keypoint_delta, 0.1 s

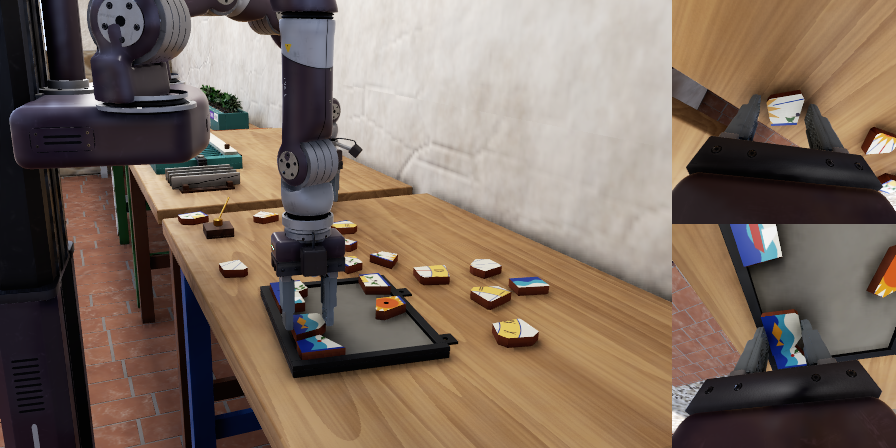R -36 388 827, 0 100 0, 97 0 26, 47. L -27 406 1562, 0 100 0, -61 0 -80, 63. Base. Camera 431, 0 29 96, 100 -1 0

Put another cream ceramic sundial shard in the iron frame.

R500505499512499504488499498 L500500500 B500500500
